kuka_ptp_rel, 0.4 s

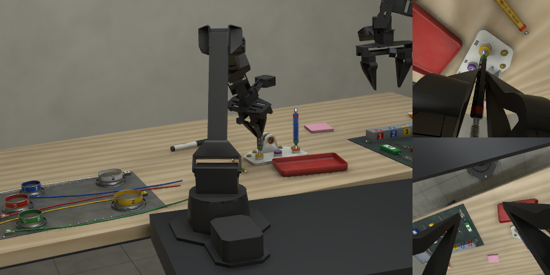R joints 62 29 49 1 104 60, 286 -41 255, -3 -1 -100, -3 100 -1, 66. L joints 22 27 88 22 48 -55, 528 223 89, 19 -38 -91, 90 43 1, 12. Camera -1266 807 638, 93 -22 -28, -25 -97 -4

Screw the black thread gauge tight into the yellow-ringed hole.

L: PTP_REL {A1 -2.46, A2 4.69, A3 -7.95, A4 4.63, A5 12.10, A6 -20.99}
L: GRIP(7.6)
